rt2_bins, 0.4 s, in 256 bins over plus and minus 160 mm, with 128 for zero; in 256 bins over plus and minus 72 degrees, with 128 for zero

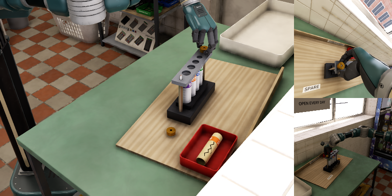R 689 -242 178, -2 -1 -100, 49 -87 0, 28, tips 16 24 124, 24 66 125, 6 68 126, -10 43 56, -22 42 51. Base. Camera 531 -1219 748, -3 79 -61, 100 -1 -5

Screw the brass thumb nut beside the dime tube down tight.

0 128 128 127 129 128 212 168 128 128 128 128 130 128 128 129 128 128 126 132 128 126 131 128 128 128
